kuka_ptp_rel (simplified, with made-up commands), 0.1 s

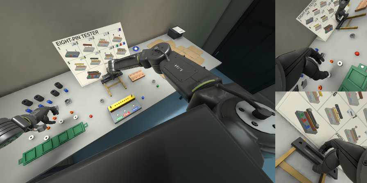R joints 77 11 -116 58 54 -36 67, 648 -44 830, 0 0 -100, 99 17 0, 45, tips 13 11 104, 20 68 106, 5 68 105, -8 34 55, -18 33 50. L joints 86 85 -114 131 38 -44 57, 414 296 937, 0 0 -100, -98 20 0, 30, tips 13 -18 105, 20 -61 106, 6 -60 106, -8 -33 55, -18 -33 50. Torso joints 779. Base. Camera 116 -25 1433, 47 -21 -86, -40 -92 0

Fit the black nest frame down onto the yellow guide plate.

R: PTP_REL {A1 -0.10, A2 -0.04, A3 0.03, A4 -0.21, A5 0.06, A6 0.10, A7 -0.16}
R: GRIP(44.5)
L: GRIP(30.4)
